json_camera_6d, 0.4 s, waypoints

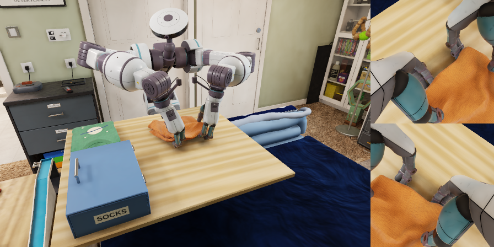R -53 44 999, -11 48 87, 50 78 -37, 64, tips 21 16 153, 30 100 155, 6 99 154. L 73 17 1046, -27 50 82, -11 -86 49, 63, tips 22 -16 154, 30 -99 154, 6 -99 155. Base. Camera 1407, -2 -89 -46
{"right": {"position": [-0.053, 0.044, 0.999], "rotation": [0.856, -0.396, 0.331, 0.504, 0.780, -0.370], "gripper": 0.064, "thumb": [0.021, 0.016, 0.153], "index": [0.030, 0.100, 0.155], "middle": [0.006, 0.099, 0.154]}, "left": {"position": [0.073, 0.017, 1.046], "rotation": [-0.956, -0.042, -0.292, -0.112, -0.863, 0.493], "gripper": 0.063, "thumb": [0.022, -0.016, 0.154], "index": [0.030, -0.099, 0.154], "middle": [0.006, -0.099, 0.155]}, "base": [0.000, 0.000, 0.000]}

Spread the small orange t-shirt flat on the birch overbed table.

{"right": {"position": [-0.052, 0.040, 0.993], "rotation": [0.857, -0.394, 0.334, 0.504, 0.777, -0.378], "gripper": 0.062, "thumb": [0.021, 0.016, 0.153], "index": [0.030, 0.100, 0.155], "middle": [0.005, 0.100, 0.154]}, "left": {"position": [0.074, 0.014, 1.040], "rotation": [-0.956, -0.045, -0.291, -0.112, -0.859, 0.500], "gripper": 0.062, "thumb": [0.022, -0.016, 0.154], "index": [0.030, -0.099, 0.154], "middle": [0.006, -0.100, 0.155]}, "base": [0.000, 0.000, 0.000]}
